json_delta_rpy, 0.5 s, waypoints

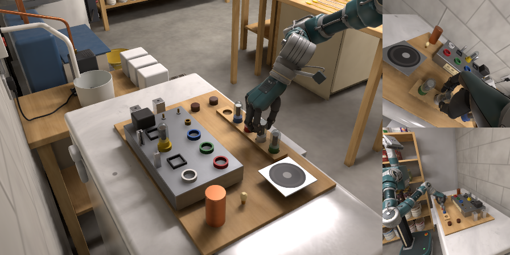R 433 -161 64, 1 0 -100, 98 17 1, 20, tips 15 28 124, 24 62 125, 6 64 125, -10 40 64, -21 39 58. Base. Camera 854 516 652, -25 -76 -60, -94 34 -4

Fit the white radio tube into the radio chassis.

{"arm": {"position": {"x": 36.7, "y": 16.1, "z": 47.9}, "grip": 0.05, "thumb": {"thumb_x": 2.0, "thumb_y": 12.6, "thumb_z": -3.0}, "index": {"index_x": -1.1, "index_y": -6.2, "index_z": -2.3}, "middle": {"middle_x": -0.1, "middle_y": -5.0, "middle_z": -2.5}, "ring": {"ring_x": -0.4, "ring_y": -0.1, "ring_z": -5.6}, "little": {"little_x": 0.8, "little_y": 0.3, "little_z": -3.8}}, "base": {"forward": 0.0, "left": 0.1, "turn_left": 0.0}}
